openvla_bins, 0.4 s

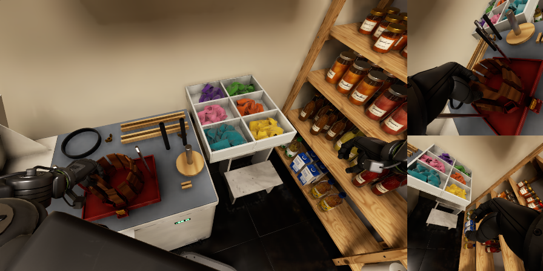R 367 70 472, -1 61 79, 13 -78 61, 26, tips 13 20 105, 19 59 105, 5 59 105, -8 34 56, -18 32 50. L -329 134 564, -10 56 83, -20 80 -56, 9, tips 13 -29 105, 20 -51 105, 5 -50 105, -8 -36 47, -18 -35 43. Base. Head 17 52. Camera 718, 0 -61 -79

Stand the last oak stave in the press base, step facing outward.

128 128 128 128 128 128 84 128 128 128 128 128 128 128 128 128 128 128 128 128 128 128 126 149 135 129 126 131 0 128 128 128 128 128 128 128 128 128 128 128 128 128 128 128 128 128 128 128 128
